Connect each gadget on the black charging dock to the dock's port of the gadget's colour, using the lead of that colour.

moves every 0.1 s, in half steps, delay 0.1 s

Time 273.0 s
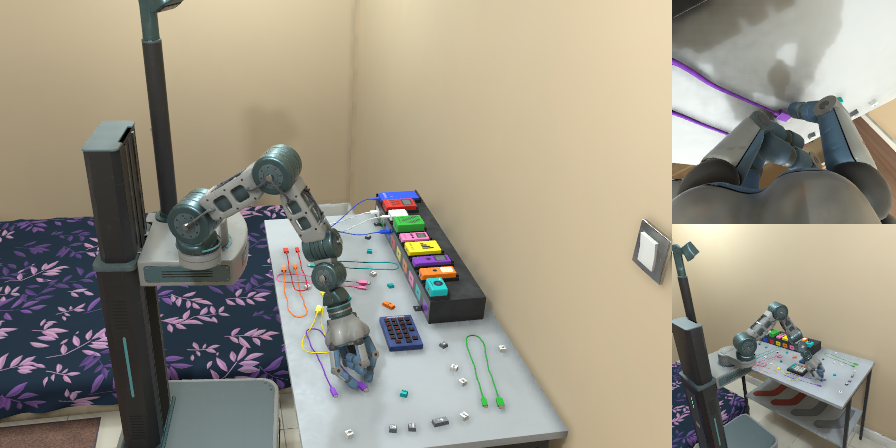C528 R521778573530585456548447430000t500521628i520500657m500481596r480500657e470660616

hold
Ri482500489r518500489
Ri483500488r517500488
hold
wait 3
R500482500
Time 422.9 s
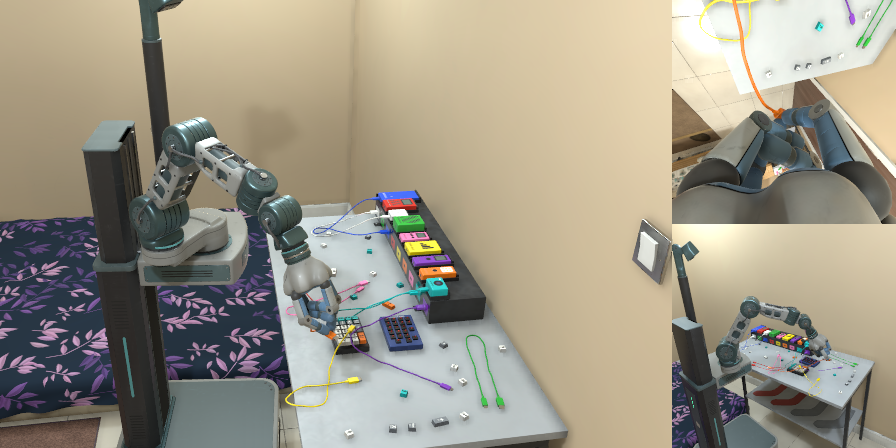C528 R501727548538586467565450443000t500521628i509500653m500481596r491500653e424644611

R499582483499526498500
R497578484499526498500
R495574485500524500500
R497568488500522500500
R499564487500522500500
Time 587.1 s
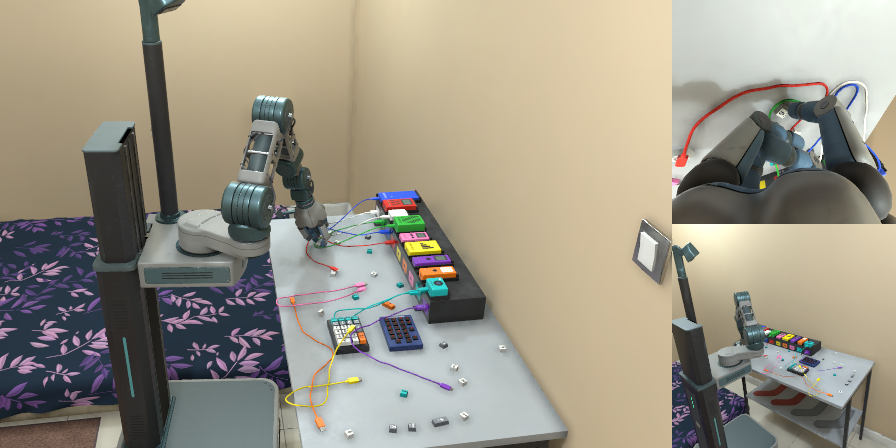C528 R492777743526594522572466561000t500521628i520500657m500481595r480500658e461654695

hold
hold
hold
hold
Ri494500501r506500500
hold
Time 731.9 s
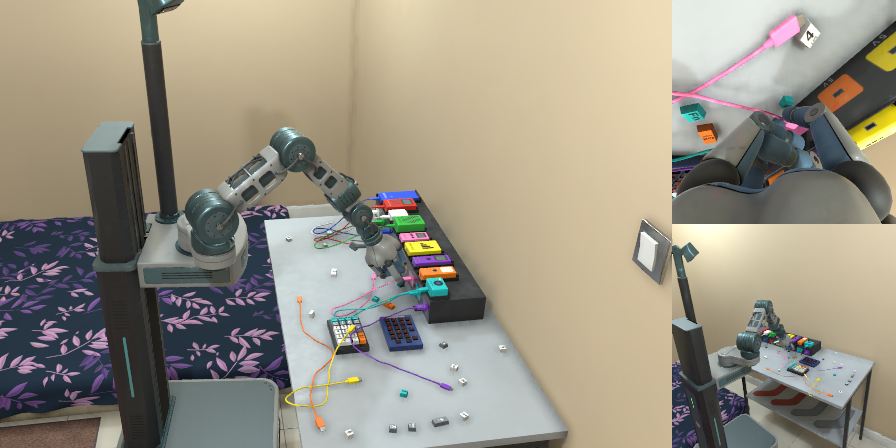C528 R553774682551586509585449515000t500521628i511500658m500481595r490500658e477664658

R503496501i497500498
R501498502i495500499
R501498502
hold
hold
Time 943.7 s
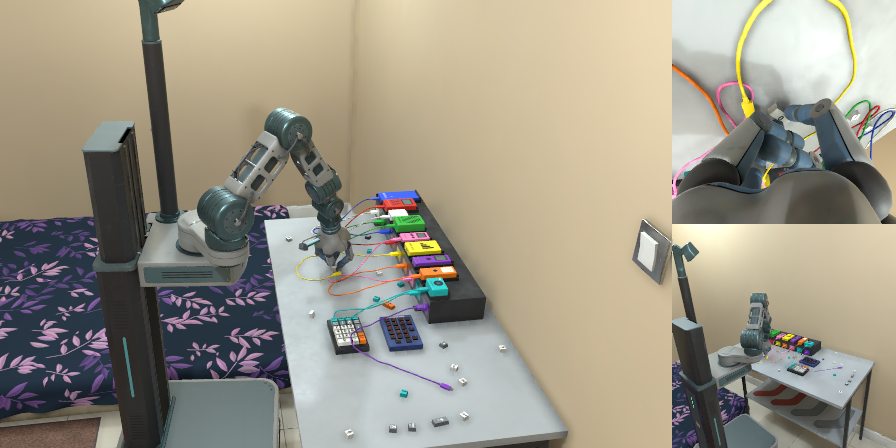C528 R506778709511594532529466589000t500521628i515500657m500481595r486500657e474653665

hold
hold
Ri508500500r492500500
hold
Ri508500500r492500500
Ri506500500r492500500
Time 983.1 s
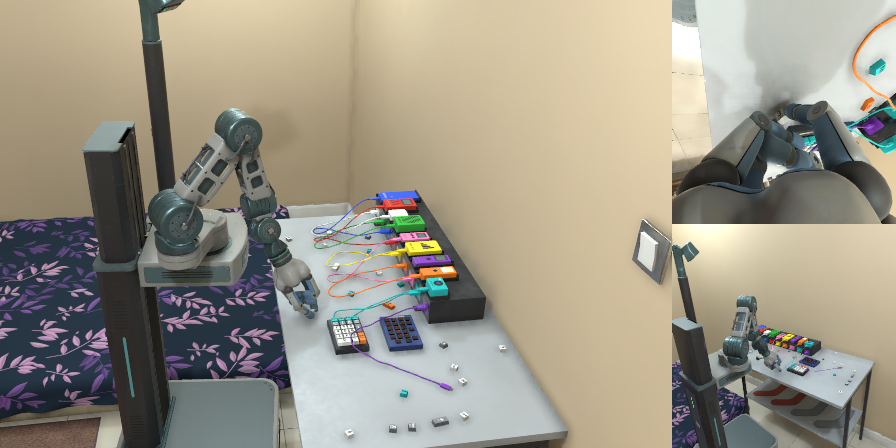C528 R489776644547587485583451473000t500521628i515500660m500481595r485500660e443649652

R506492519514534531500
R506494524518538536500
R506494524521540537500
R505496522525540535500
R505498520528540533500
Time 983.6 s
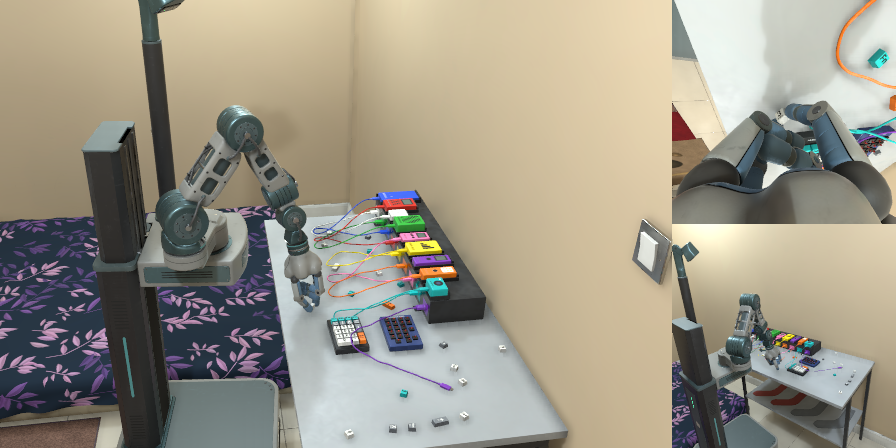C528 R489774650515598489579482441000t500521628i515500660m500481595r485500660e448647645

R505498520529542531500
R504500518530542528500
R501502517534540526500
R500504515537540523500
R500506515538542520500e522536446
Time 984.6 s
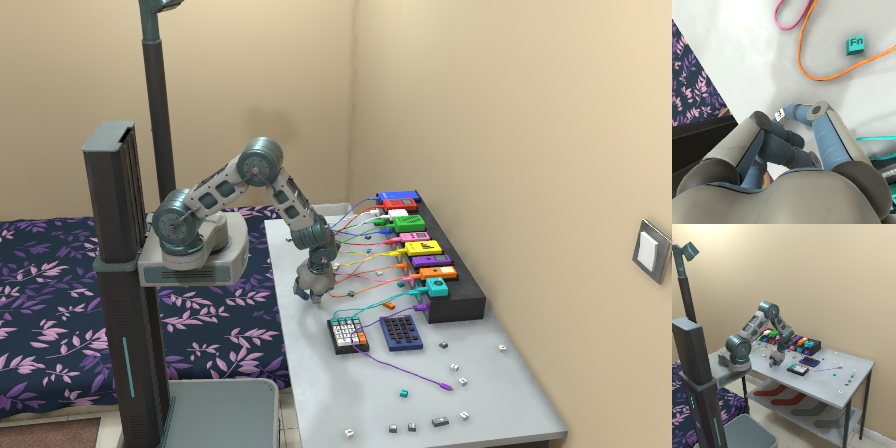C528 R489775661490584554515555418000t500521628i515500660m500481595r485500660e461662619

R495512509529528502500
R498514505515516500500
R499514503
R499510503502502499500
hold
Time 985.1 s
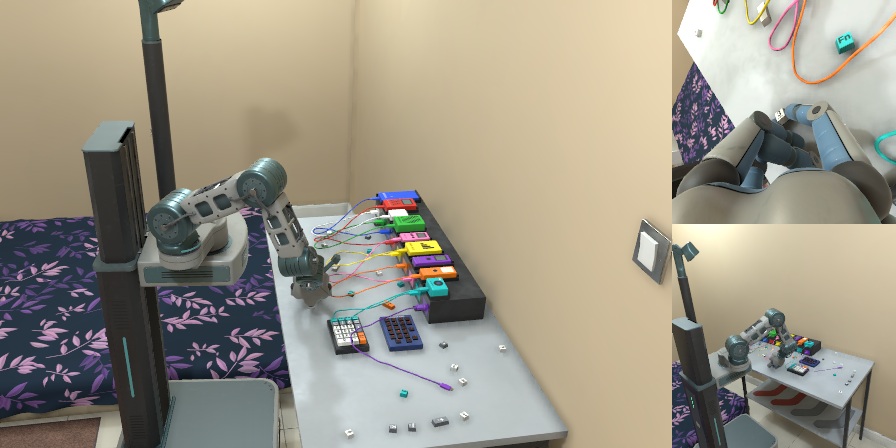C528 R488778663499573568501568427000t500521628i515500660m500481595r485500660e462668613

hold
Ri506500501r495500501
Ri509500500r491500500
hold
Ri508500500r491500500
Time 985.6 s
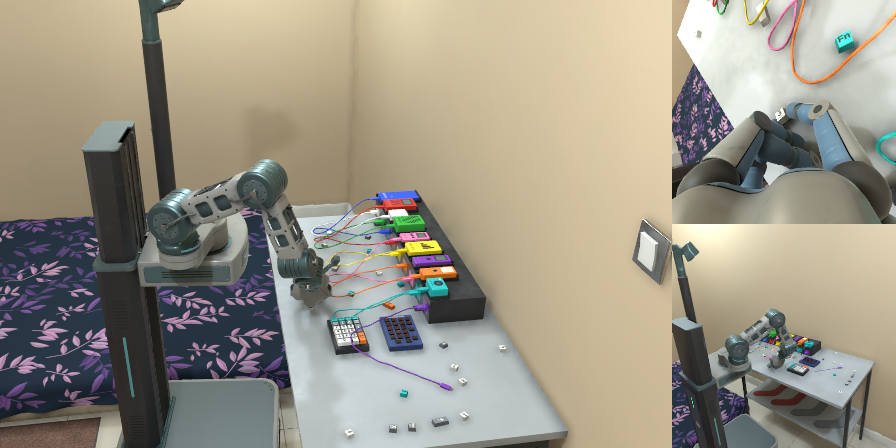C528 R488778663500573568501568427000t500521628i520500660m500481595r481500660e462668613

Ri501500500r493500500
Ri497500500r497500501
Ri492500500r502500502
Ri491500500r509500500
Ri494500500r509500500
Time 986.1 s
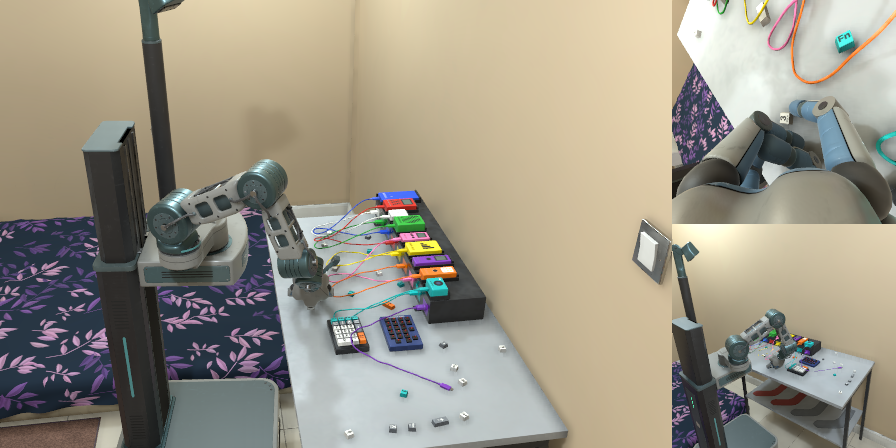C528 R488778663499573568501568427000t500521628i520500660m500481595r476500661e462668613

Ri499500500r509500500
Ri503500500r509500499
Ri505500499
Ri506500499r506500497
R503492501r499500499
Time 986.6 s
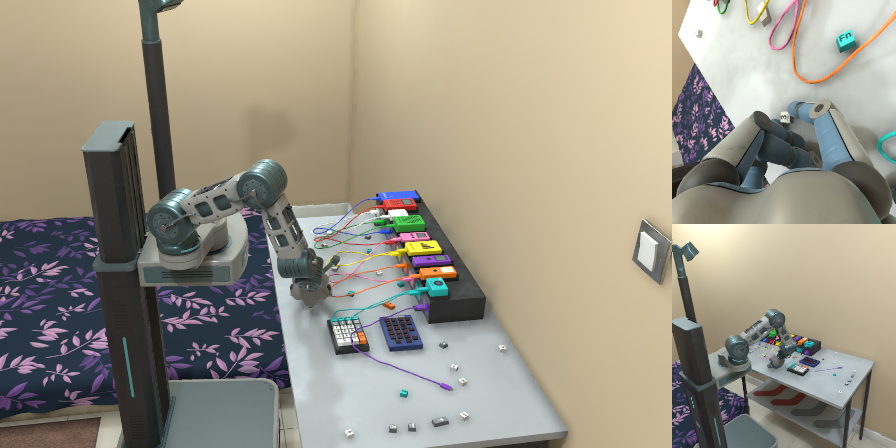C528 R488778663499573568501568427000t500521628i522500661m500481595r485500661e462668613

R503474501i500500499r491500500
R499466503496498500500i496500499r491500500
R499474503487496499500i497500499
R501484506478494499500i498500499r498500498
R503490507470492501500i500500499r500500498e482456552
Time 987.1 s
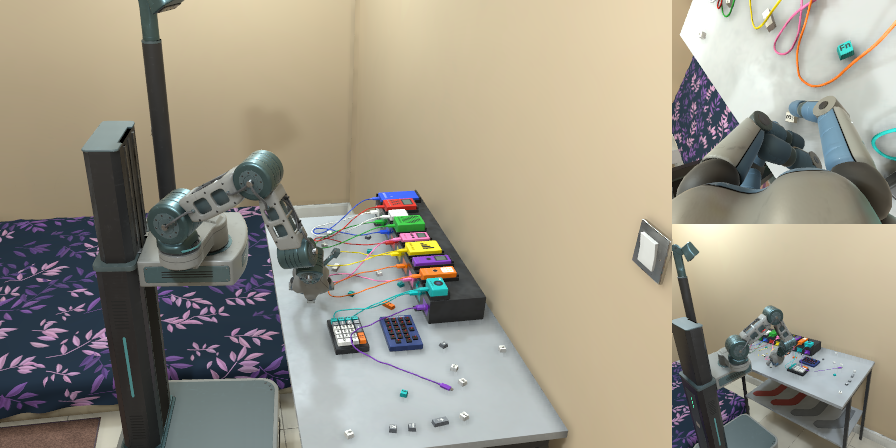C528 R488773664499577563502563423000t500522628i521500659m500481595r478500660e458660618

R501490506464490499500e474458560
R501488506463490497500i501500499r500500499
R501488508463490497500
R501490508463488497500
R500492509463488495500
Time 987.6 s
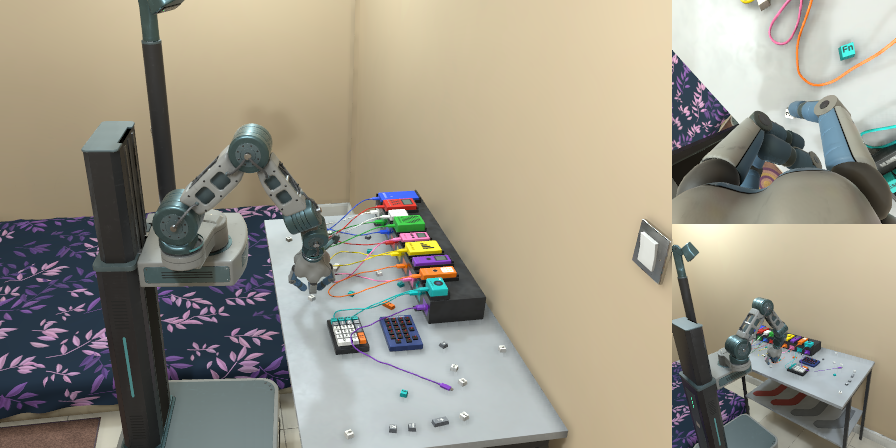C528 R489770665496593536511536407000t500521628i522500658m500481595r478500658e453649633

R498492510463490495500
R498492510462490493500
R500492509464490492500
R500492509464490492500
R498494510466490493500
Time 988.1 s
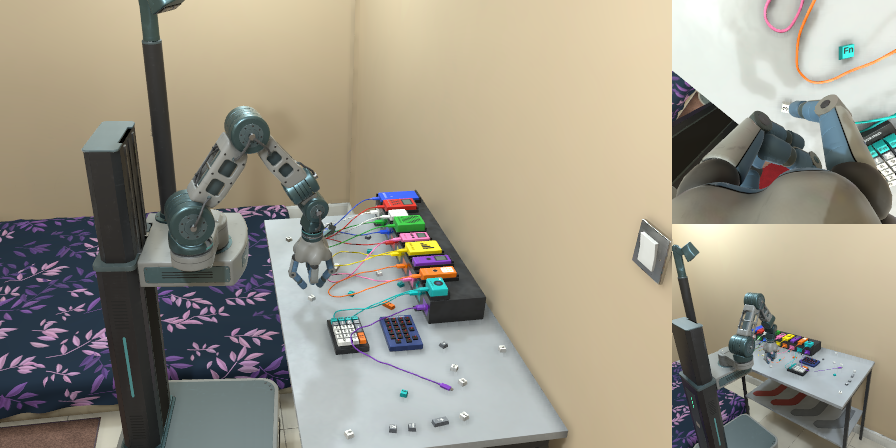C528 R489768666500600503521503402000t500522628i522500658m500481595r478500658e450645647

R498496510471492493500
R498498505478494495500
R499498503488496497500
R500500500
hold
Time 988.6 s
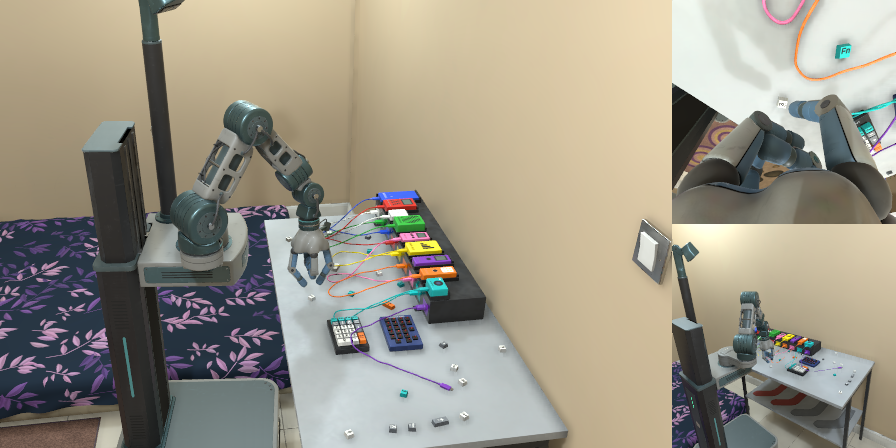C528 R488767667505599484527483405000t500521628i522500658m500481595r478500658e450645654

hold
hold
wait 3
R500502500497488499500
R499504498497476499500
R499506498497470499500
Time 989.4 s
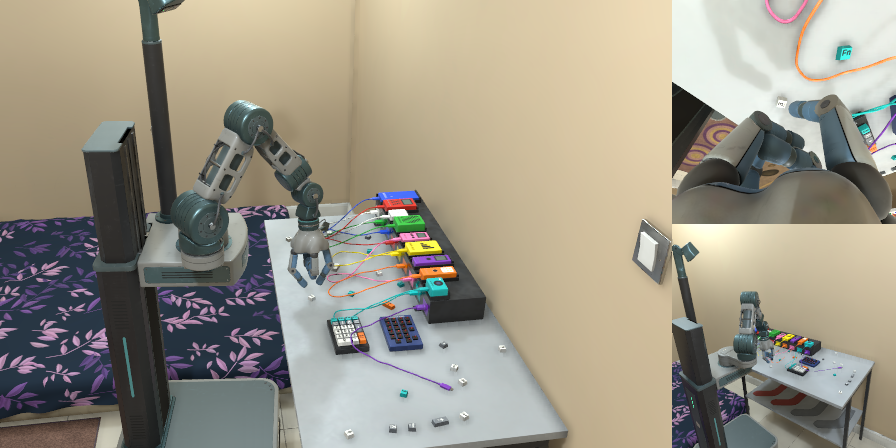C528 R488768667506598483534482408000t500521628i522500658m500481595r478500658e450645654

R501506497497466499500
R501506497497464499500
R498506496497466499500
R498506496499466498500
R499508498499468498500
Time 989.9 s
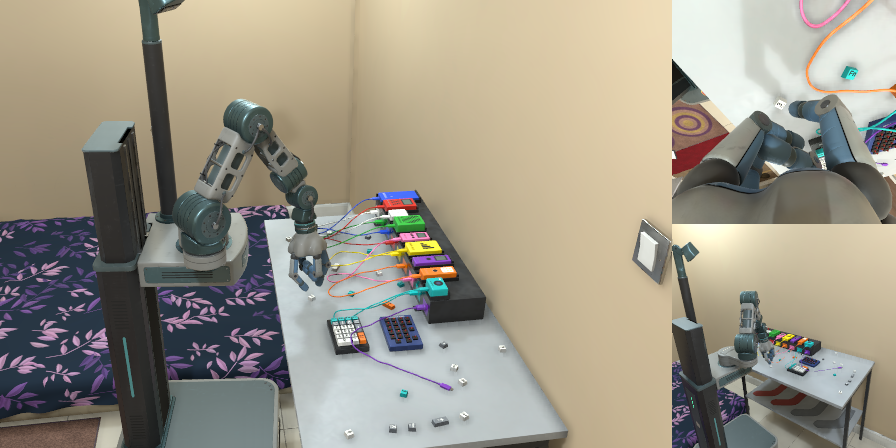C528 R488769666513598484561480424000t500521628i522500658m500481595r478500658e449644655

R501508497499474498500
R501510497498484501500
R499514498498492501500
R500520500500498500500
R500522500
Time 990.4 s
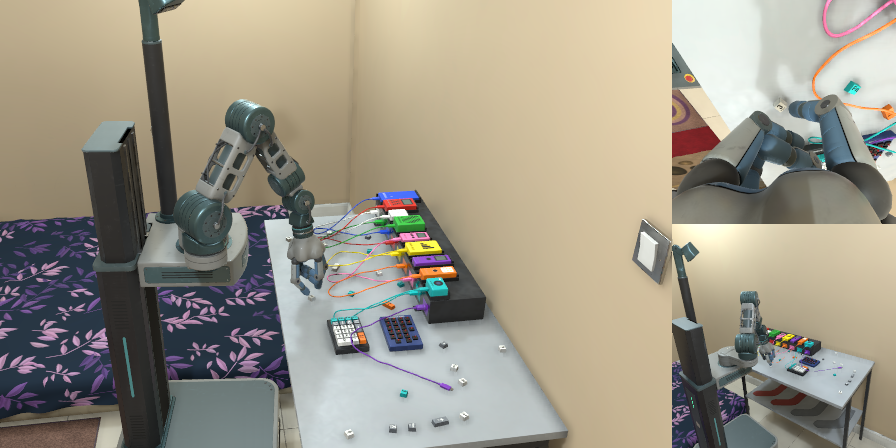C528 R489773665515598485571479433000t500521628i522500658m500481595r478500658e451646657

R500520500
R500520500
R500518500
R500510500
hold
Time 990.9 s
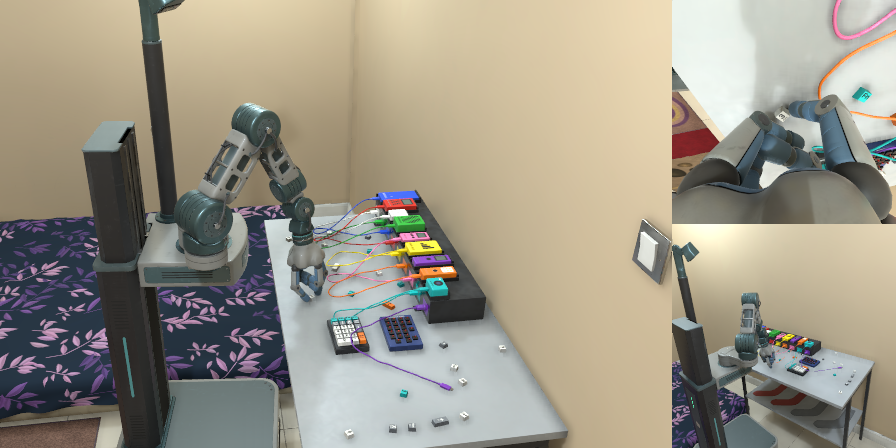C528 R489778665515598485571479433000t500521628i522500658m500481595r478500658e454648659

R500500500
hold
Ri492500500r508500500
hold
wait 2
Ri497500499r502500499
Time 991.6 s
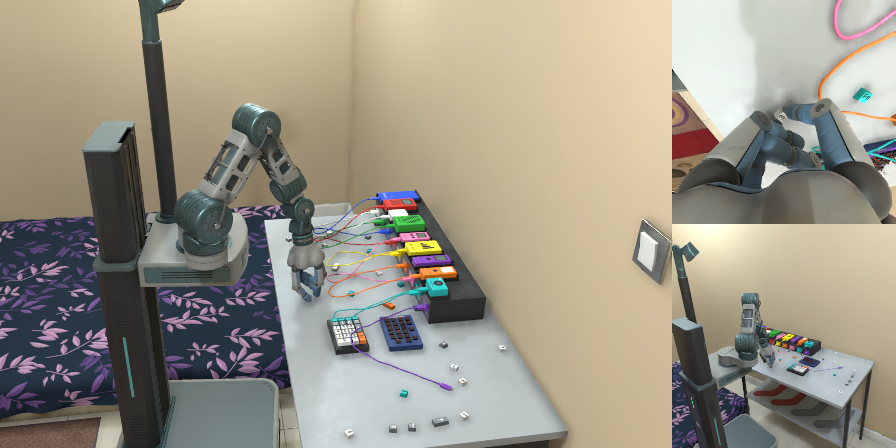C528 R489778665515598485571479433000t500521628i515500658m500481595r485500658e454648659

Ri496500499r504500499
Ri495500498r505500498
Ri494500498r506500497
Ri493500497r507500496
Ri492500496r507500495
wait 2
R500498500500510500500
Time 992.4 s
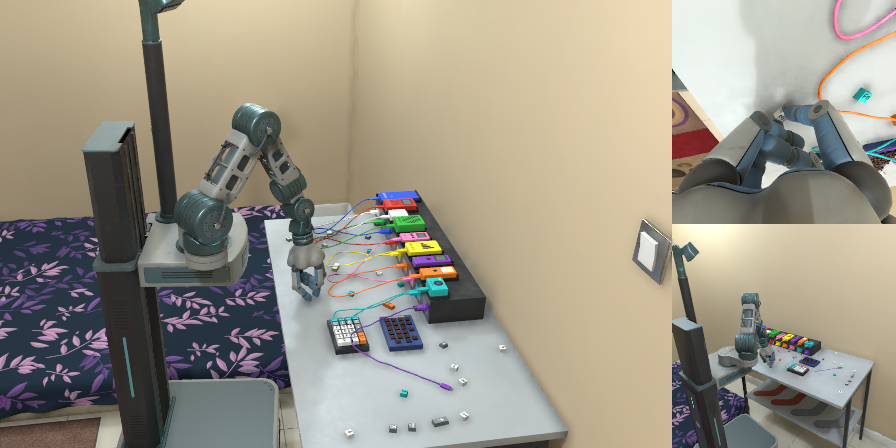C528 R489778665515598485571479433000t500521628i514500658m500481595r486500657e454648659

R500496500500520500500
R500498500500528500500
R500500500500532500500
R502500499500534500500i504500502r497500503
R503500501500534500500i510500505e501510502
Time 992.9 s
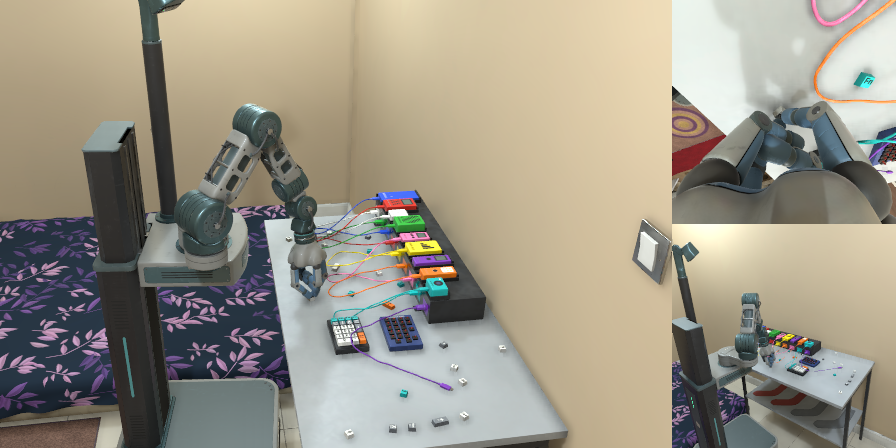C528 R489777665511598482552479417000t500521628i508500655m500481595r490500654e455649659

R501502502500534500500i515500506r494500505
R500502500500534500500i510500504r492500505
R502502499500534500500i500500499r493500504
R502500499500534500500i495500498r499500500
R500500500500534500500i493500497r503500498
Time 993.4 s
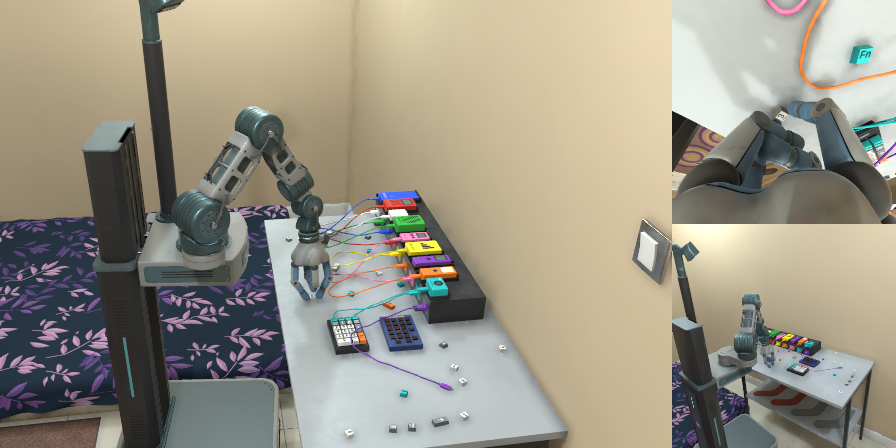C528 R489777665505598479523479405000t500521628i518500659m500481595r482500661e456651660

R501500502500534500500r504500497
R500500500500528500500
R500502500500518500500r502500499
R500502500500508500500i497500499r503500498
Ri496500499r504500498
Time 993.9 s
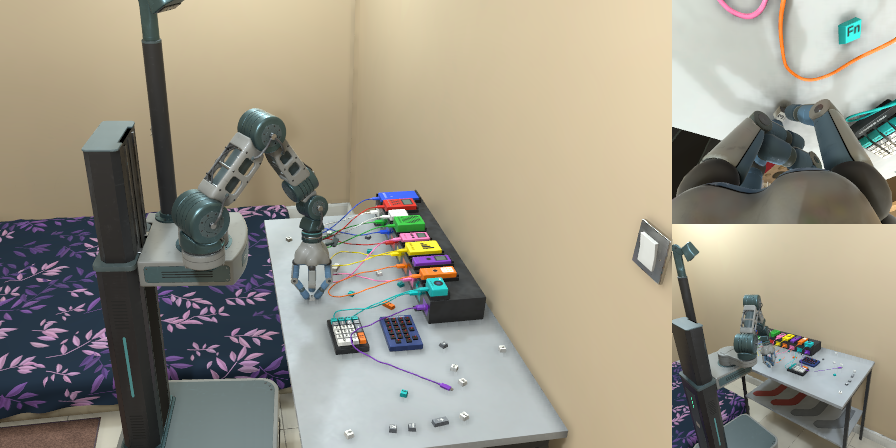C528 R489777665500598479503479402000t500521628i515500658m500481595r485500658e457652660

Ri495500498r505500497
Ri495500498r506500497
Ri504500499r496500499
Ri508500500r492500500
Ri508500500
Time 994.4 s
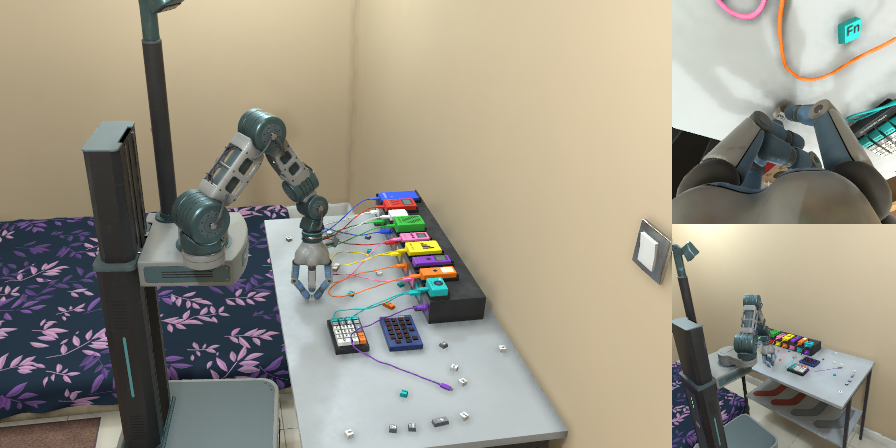C528 R489777665500598479503479402000t500521628i516500657m500481595r483500657e457652660

Ri509500501r492500501
Ri503500500r497500501
Rr499500500
hold
Ri499500500
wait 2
R501486502
R499470503
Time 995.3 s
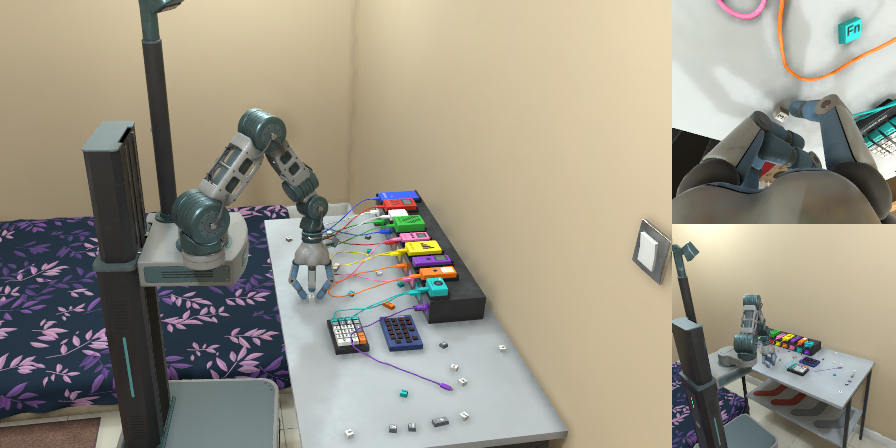C528 R489777665500598479503479402000t500521628i522500658m500481595r478500657e457651659

R499460503
R500456504
R502464504
R501474502
R500486500
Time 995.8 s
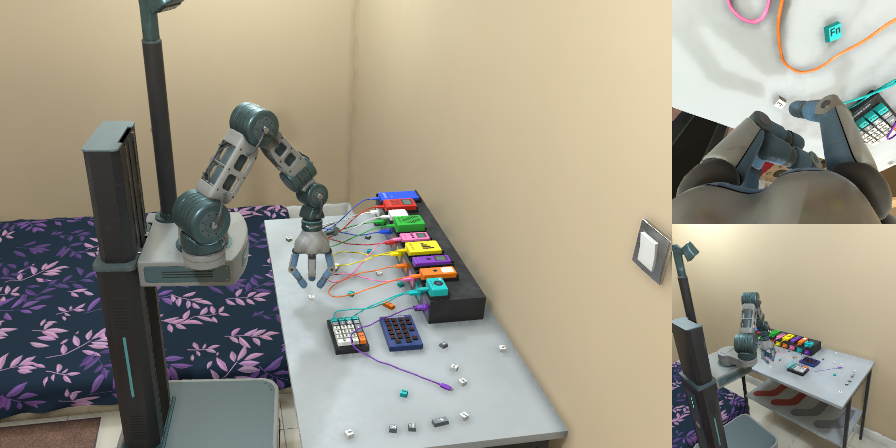C528 R489767666501598479503479402000t500521628i522500658m500481595r478500657e452646656

hold
hold
hold
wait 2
R502478499
R507458492
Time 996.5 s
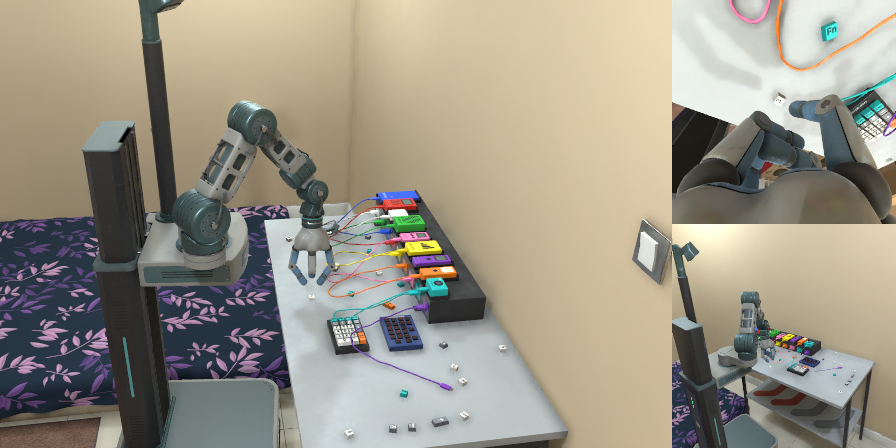C528 R489765666500598479503479402000t500521628i522500658m500481595r478500657e451645655

R525462473497492499500
R544480452493484499500
R559496436491480500500e518510485
R566504427493478499500
R566508422493478499500
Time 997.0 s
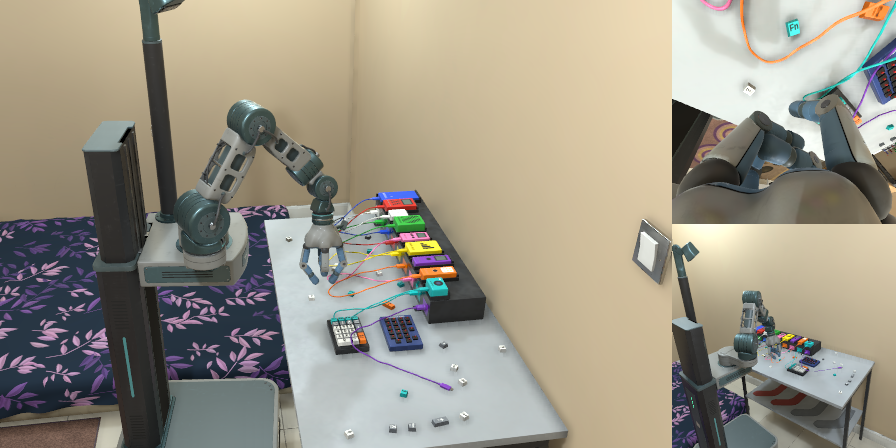C528 R501760653504597475516474405000t500521628i522500658m500481595r478500657e453645650

R568508421490478498500
R568508423489476496500
R568508423491476495500
R568508423491478495500
R568508423491478495500
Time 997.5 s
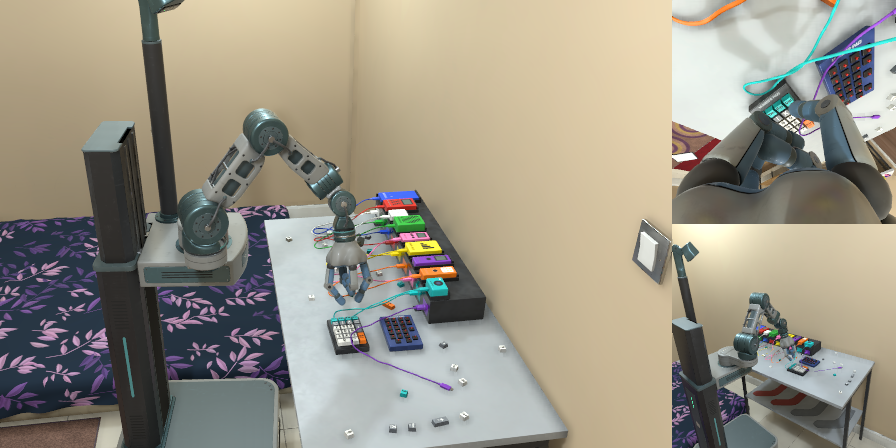C528 R519762632512594469535467412000t500521628i522500658m500481595r478500657e463649644

R567508424491476495500
R567508424493476494500
R568508423493476494500e528528465
R568508423493476494500e527528463
R566508422492476493500e522530461
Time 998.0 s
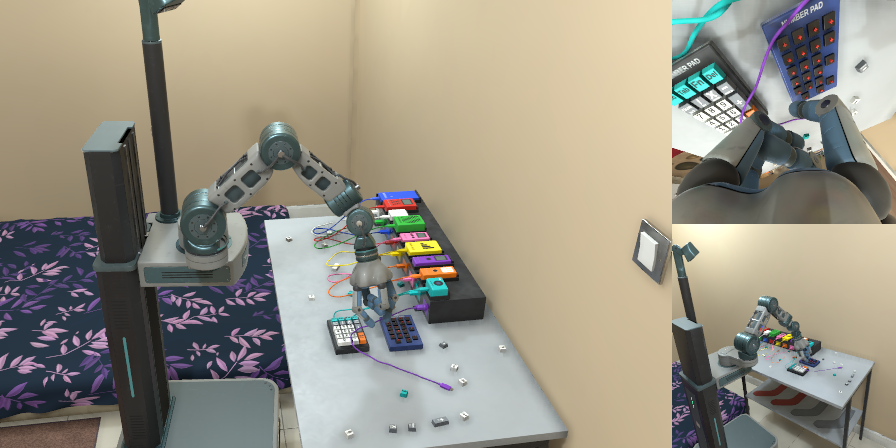C528 R535764613521592467550461423000t500521628i522500658m500481595r478500657e470654638

R567508424492478493500
R567508424492478493500
R568508423494476492500
R568508423494476492500
R567508424494476492500
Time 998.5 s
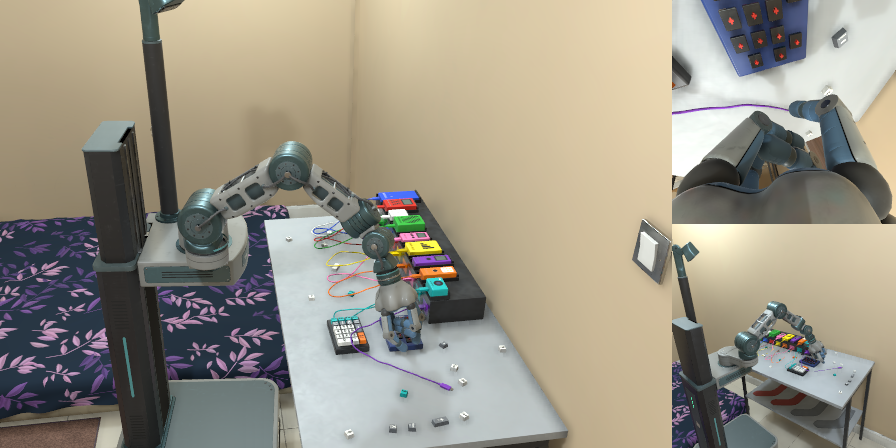C528 R555766590534588467563453439000t500521628i522500658m500481595r478500657e479664625

R565508429495478494500
R558506434495480494500
R545504449497484493500
R531504466498488495500
R517502484
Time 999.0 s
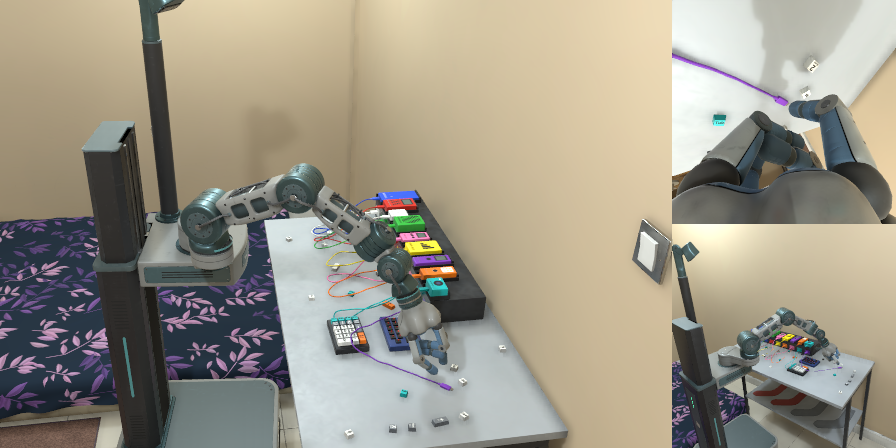C528 R569768575543585470570447451000t500521628i522500658m500481595r478500657e484672615

hold
hold
hold
hold
hold
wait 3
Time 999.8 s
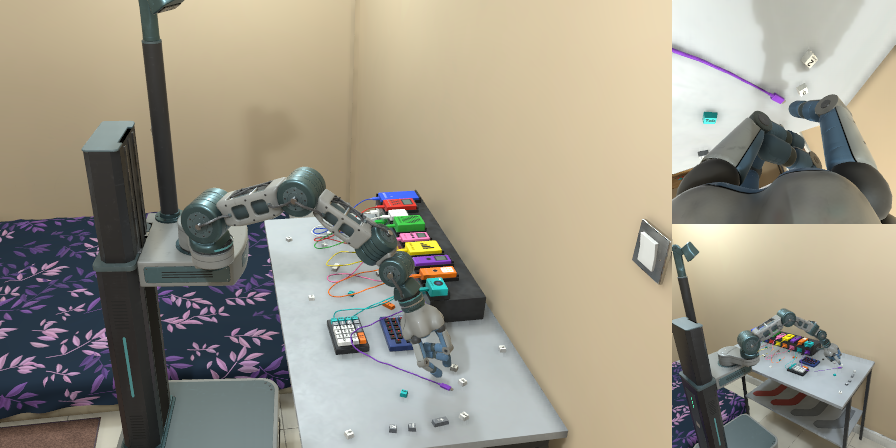C528 R569768574544585470570447452000t500521628i522500658m500481595r478500657e484673615

R505518498
R508538494502502499500e510536493
R507542497e513536494
R503532497
R502524499
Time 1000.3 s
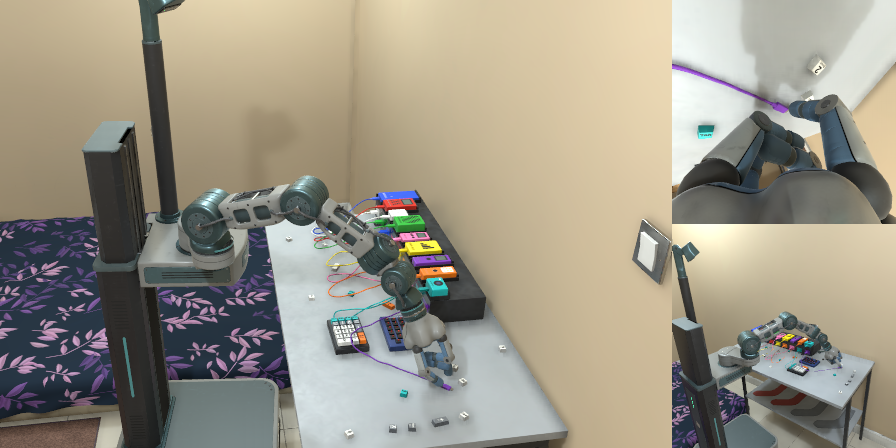C528 R571775573543585470569447451000t500521628i522500658m500481595r478500657e487679614

R502520499
hold
R500502500
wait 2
Ri487500496r513500497
Ri481500491r519500491
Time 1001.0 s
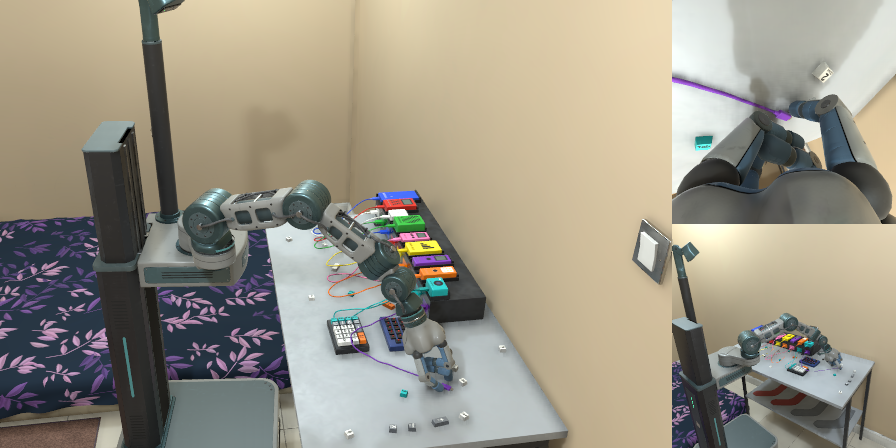C528 R571778573544585470569447451000t500521628i522500658m500481595r478500657e488681613

Ri481500491r518500491
Ri482500489r518500489
Ri483500488r517500488
hold
hold
hold
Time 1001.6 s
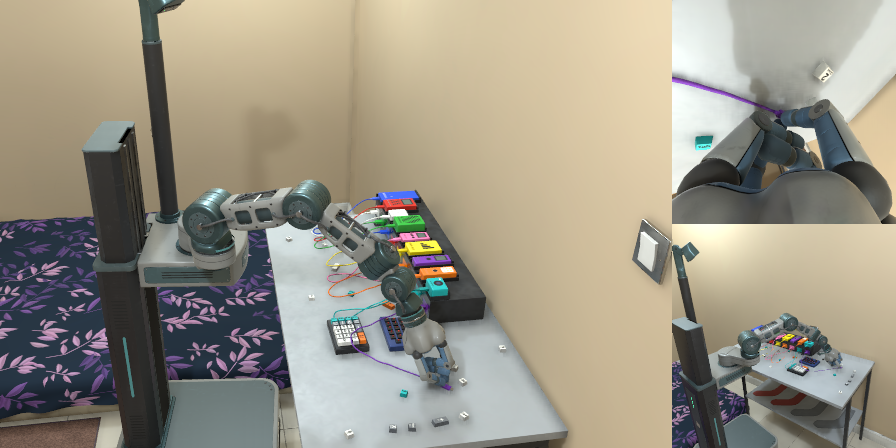C528 R571778573544585470569447451000t500521628i507500652m500481595r492500651e488681613

hold
R501482502
R507466506500498500500
R519460513500488500500
R531466519500476500500
R542480520500472500500
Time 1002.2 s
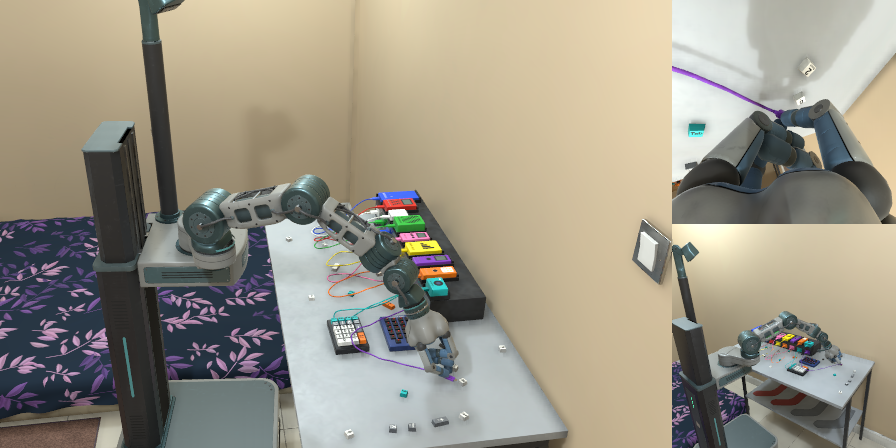C528 R575771576546585474573447457000t500521628i508500652m500481595r492500651e487677614

R548494520500474500500
R541506512500480500500
R521510504500488500500
R498508495
R483504492500502500500
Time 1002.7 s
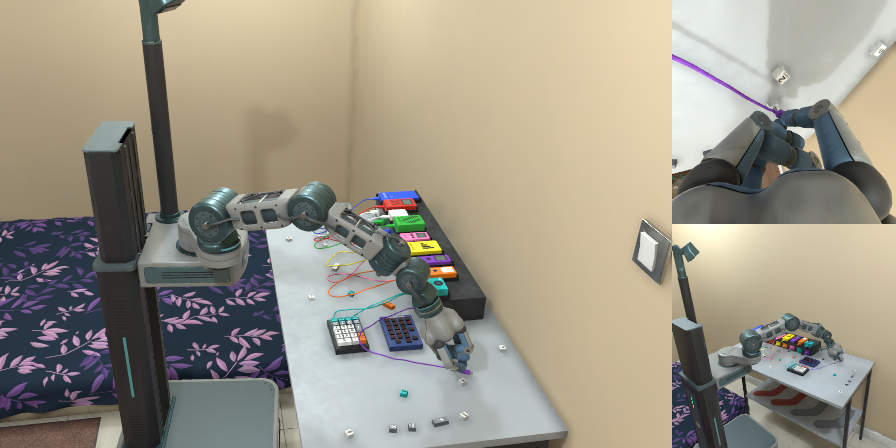C528 R582771578549585481579447469000t500521628i508500652m500481595r492500651e491682612

R484502494
R495500498499502498500
hold
hold
hold
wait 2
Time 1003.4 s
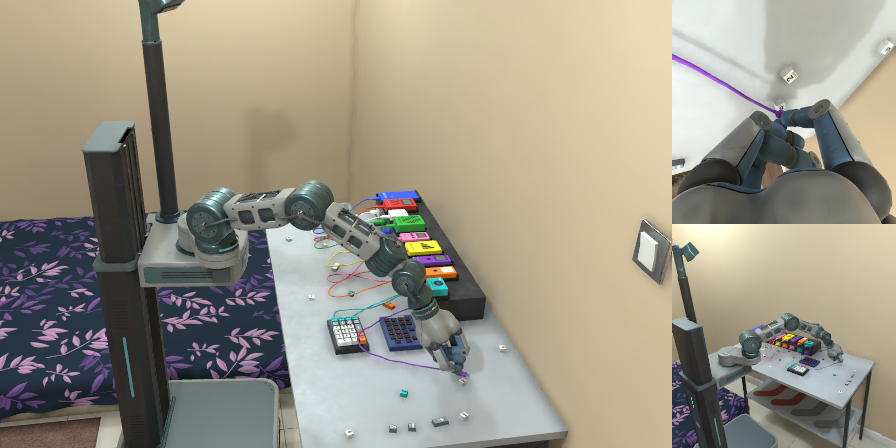C528 R580772577549585480578447468000t500521628i507500652m500481595r492500651e489681612

R504492498500502500500
R507486497500504500500
R507496497
R504512498
R502520499
R500518500
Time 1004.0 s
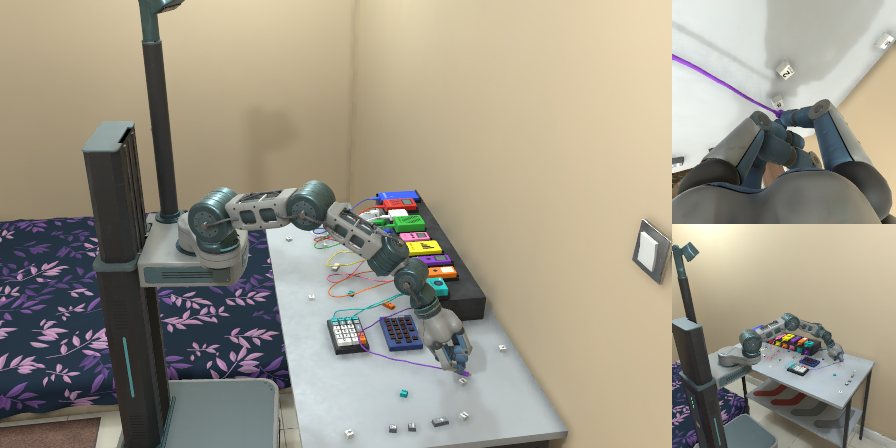C528 R582772577549585479578447466000t500521628i507500652m500481595r492500651e491682612

R498516501
R500516500
hold
R500502500
hold
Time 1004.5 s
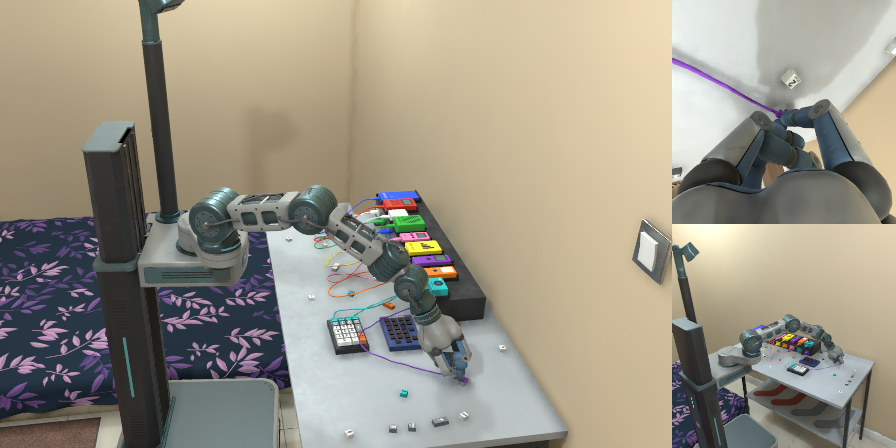C528 R582775577549585479578447466000t500521628i507500652m500481595r492500651e491684612

hold
Ri505500501r495500501
R500500500i508500500r492500500
Rr491500500
Ri513500504r488500504
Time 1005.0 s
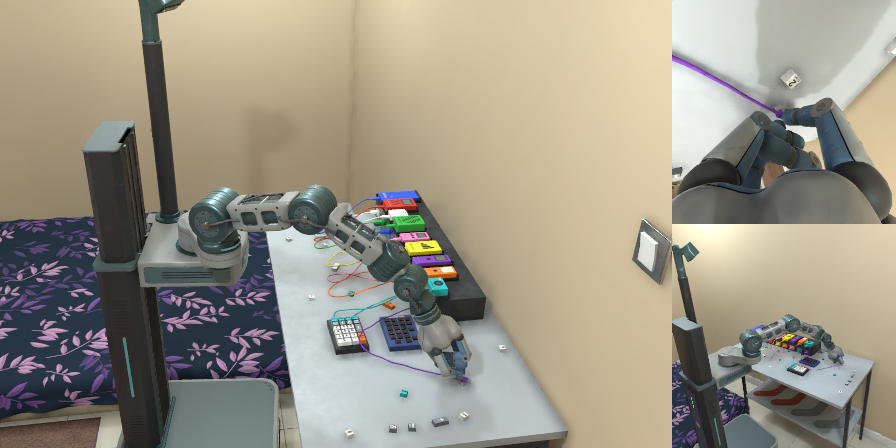C528 R582775577549585479578447466000t500521628i513500652m500481595r487500651e491684612

Ri508500505r492500505
Ri504500504r497500504
Ri501500503r499500503
hold
hold
Rr500500501
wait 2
R496504502
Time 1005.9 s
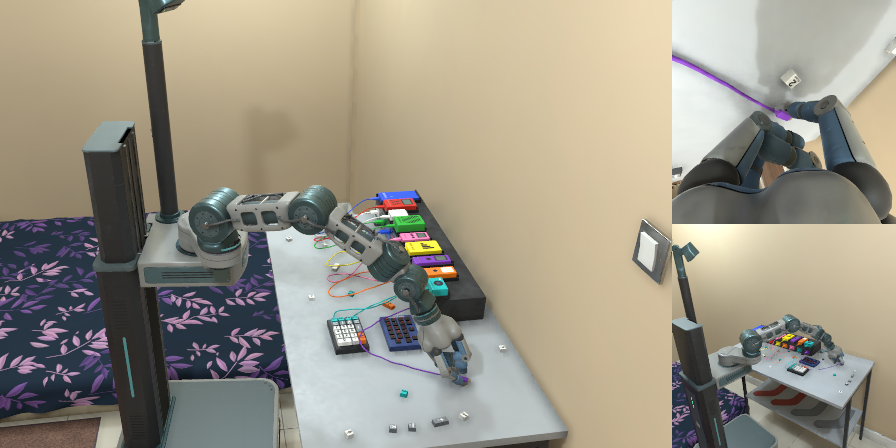C528 R582775577549585479578447466000t500521628i520500657m500481595r480500657e491684612

R493508503e493506499
R493508503501498502500
R493508503
hold
hold
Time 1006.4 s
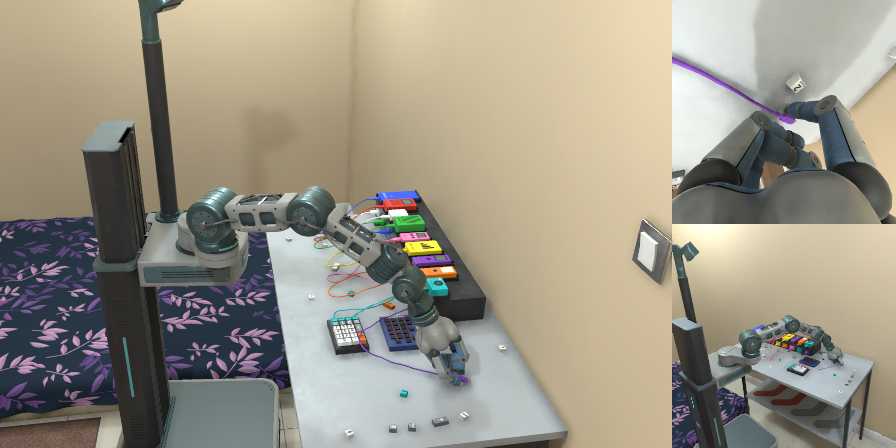C528 R580777578548585480578448467000t500521628i520500657m500481595r480500658e490685612

hold
hold
Ri492500500r508500500
hold
Ri492500500r509500500
Ri494500500r506500500
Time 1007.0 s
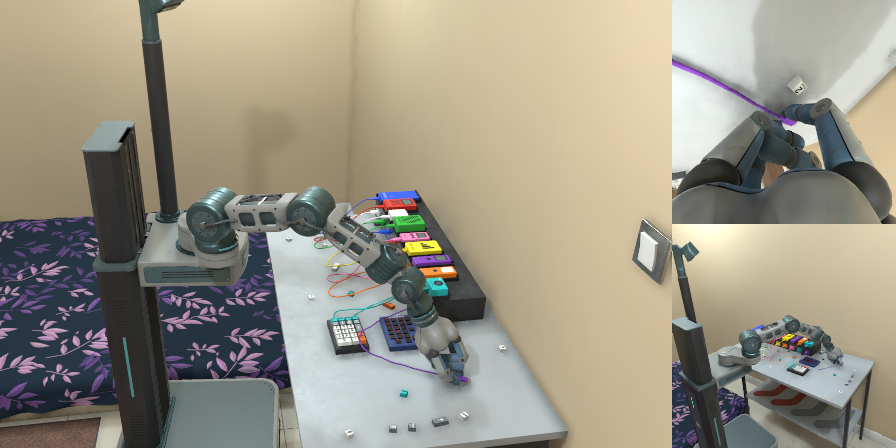C528 R580777578549585480578447467000t500521628i515500658m500481595r485500658e490684612

Ri491500500r509500499
Rr510500498
Ri490500498r512500496
Ri485500494r516500493
Ri484500492r517500491
